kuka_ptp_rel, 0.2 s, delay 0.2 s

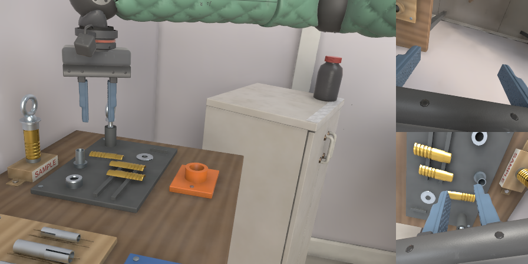R joints 92 61 -94 96 -89 87 -82, 805 -443 112, -1 0 -100, 89 45 -1, 34. L joints 96 39 -87 89 95 -97 51, 867 189 238, 0 0 -100, 0 100 0, 110. Torso joints 560. Base. Camera 544 116 302, 12 -94 -33, -98 -16 9

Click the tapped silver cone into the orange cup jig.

R: PTP_REL {A1 -0.53, A2 -0.89, A3 -0.51, A4 -1.56, A5 -0.25, A6 -0.89, A7 3.60}
L: PTP_REL {A1 0.07, A2 0.02, A3 0.03, A4 0.08, A5 0.03, A6 -0.06, A7 0.06}
